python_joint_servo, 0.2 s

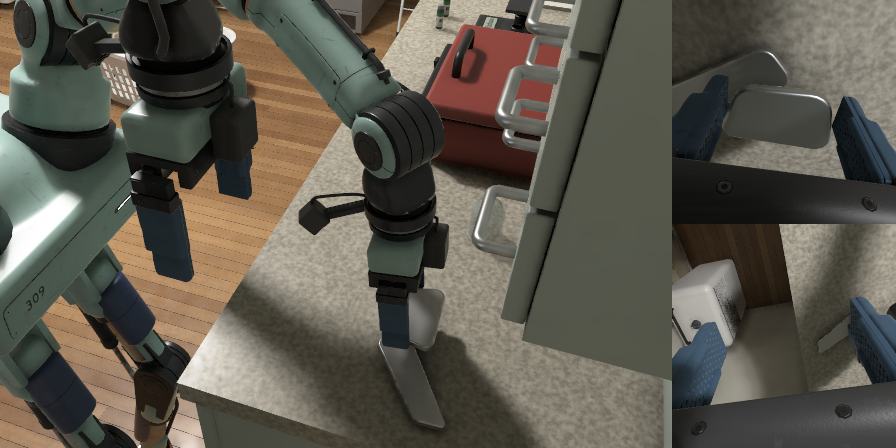R joints -20 13 -7 86 -19 82 15, 390 -181 1115, 0 0 -100, 0 100 0, 94. L joints -26 59 -2 57 -23 65 37, 531 -36 913, 10 1 -99, -7 100 0, 80. Torso joints 335. Camera 625 -535 1479, -25 71 -66, 94 34 1
right.servo_j([-0.357, 0.219, -0.128, 1.509, -0.335, 1.428, 0.267])
right.gripper.move(0.094)
left.servo_j([-0.445, 1.025, -0.040, 0.999, -0.405, 1.131, 0.644])
left.gripper.move(0.080)
torso.move(0.335)

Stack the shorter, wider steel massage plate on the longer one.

left.servo_j([-0.488, 1.199, -0.021, 0.749, -0.406, 1.215, 0.598])
left.gripper.move(0.070)
